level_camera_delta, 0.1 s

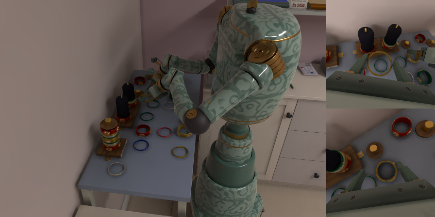R -61 829 1362, -48 84 25, 47 0 88, 89. L -79 744 1140, -60 69 41, 57 1 82, 71. Base. Camera 896, 0 58 81, 100 0 0

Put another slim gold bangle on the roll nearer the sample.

R507508509499501495500 L458473501501498500490
